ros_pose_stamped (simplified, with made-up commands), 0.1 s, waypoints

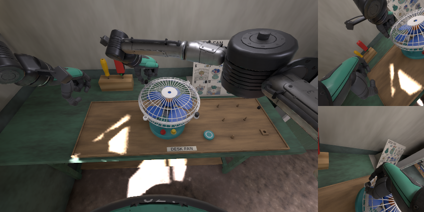R 559 56 1045, 3 -1 -100, 74 -67 3, 10, tips 14 29 125, 15 64 126, 7 43 68, -10 41 60, -22 40 54. L 410 253 1090, 0 0 -100, -97 22 0, 14, tips 18 -26 107, 17 -68 108, 6 -43 74, -10 -40 66, -21 -39 59. Base. Head 0 49. Camera 88 0 1426, 64 0 -77, 0 -100 0
right_pose: {position: {x: 0.5588, y: 0.0562, z: 1.0454}, orientation: {x: 0.914, y: 0.404, z: 0.012, w: 0.009}}
right_gripper: {position: 0.0102}
right_thumb: {thumb_x: 0.0145, thumb_y: 0.0285, thumb_z: 0.1247}
right_index: {index_x: 0.0149, index_y: 0.0644, index_z: 0.1260}
right_middle: {middle_x: 0.0067, middle_y: 0.0430, middle_z: 0.0678}
right_ring: {ring_x: -0.0095, ring_y: 0.0413, ring_z: 0.0601}
right_little: {little_x: -0.0216, little_y: 0.0404, little_z: 0.0544}
left_pose: {position: {x: 0.4097, y: 0.2527, z: 1.0899}, orientation: {x: -0.623, y: 0.783, z: 0.002, w: 0.000}}
left_gripper: {position: 0.0143}
left_thumb: {thumb_x: 0.0177, thumb_y: -0.0264, thumb_z: 0.1068}
left_index: {index_x: 0.0174, index_y: -0.0679, index_z: 0.1078}
left_middle: {middle_x: 0.0063, middle_y: -0.0435, middle_z: 0.0742}
left_ring: {ring_x: -0.0095, ring_y: -0.0403, ring_z: 0.0658}
left_little: {little_x: -0.0211, little_y: -0.0387, little_z: 0.0591}
base: {forward: 0.0000, left: 0.0000, turn_left: 0.000}
head: {pan: 0.000, tilt: 0.850}

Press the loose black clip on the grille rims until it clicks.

right_pose: {position: {x: 0.5585, y: 0.0564, z: 1.0496}, orientation: {x: 0.914, y: 0.404, z: 0.012, w: 0.009}}
right_gripper: {position: 0.0092}
right_thumb: {thumb_x: 0.0155, thumb_y: 0.0294, thumb_z: 0.1247}
right_index: {index_x: 0.0146, index_y: 0.0652, index_z: 0.1260}
right_middle: {middle_x: 0.0067, middle_y: 0.0418, middle_z: 0.0720}
right_ring: {ring_x: -0.0095, ring_y: 0.0413, ring_z: 0.0626}
right_little: {little_x: -0.0217, little_y: 0.0404, little_z: 0.0569}
left_pose: {position: {x: 0.4103, y: 0.2521, z: 1.0899}, orientation: {x: -0.621, y: 0.784, z: 0.001, w: 0.001}}
left_gripper: {position: 0.0140}
left_thumb: {thumb_x: 0.0176, thumb_y: -0.0265, thumb_z: 0.1068}
left_index: {index_x: 0.0171, index_y: -0.0683, index_z: 0.1076}
left_middle: {middle_x: 0.0063, middle_y: -0.0434, middle_z: 0.0733}
left_little: {little_x: -0.0205, little_y: -0.0388, little_z: 0.0583}
base: {forward: 0.0001, left: -0.0001, turn_left: 0.000}
head: {pan: 0.003, tilt: 0.838}
